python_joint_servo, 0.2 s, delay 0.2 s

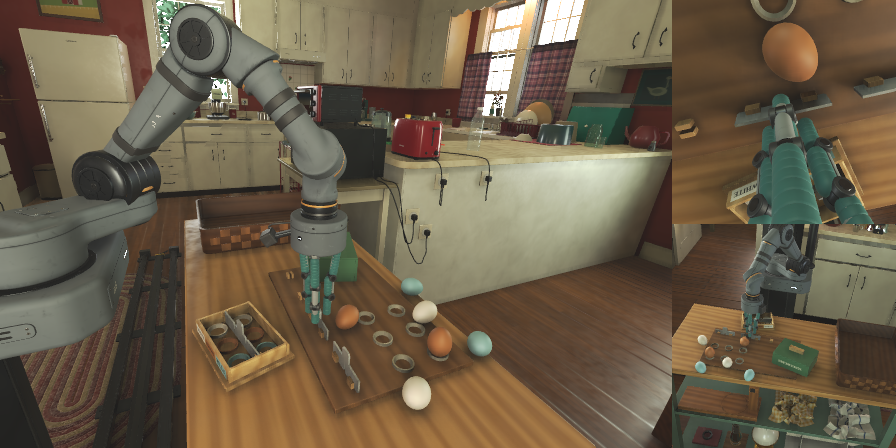R joints -44 75 34 108 -11 45 -71, 485 -73 49, 0 0 -100, 49 -87 0, 25. Torso joints 655. Base. Camera 277 -580 434, 40 85 -35, 91 -42 4
arm.servo_j([-0.775, 1.305, 0.597, 1.877, -0.199, 0.777, -1.242])
arm.gripper.move(0.025)
torso.move(0.655)
base.move(0.000, 0.000, 0.000)

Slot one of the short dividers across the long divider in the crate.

arm.servo_j([-0.777, 1.306, 0.598, 1.876, -0.198, 0.775, -1.231])
arm.gripper.move(0.000)
